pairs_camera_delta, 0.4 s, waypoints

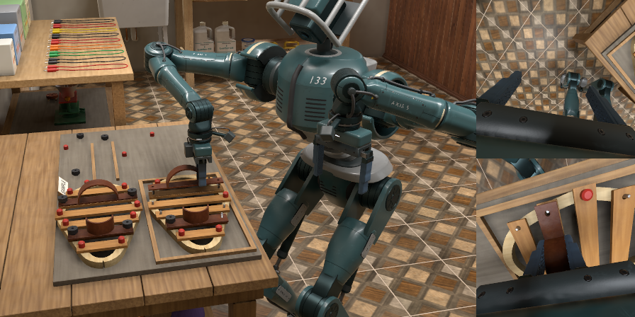R -106 59 1783, 0 92 40, 22 39 -89, 31. L 220 43 1333, -1 91 41, -69 -30 66, 110. Base. Camera 855, 0 -91 -41

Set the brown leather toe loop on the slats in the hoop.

R: position x=+0 y=+9 z=+4 grip=-5 | L: position x=+0 y=+0 z=+0 | base forward=+0 left=+0 turn_left=+0.0
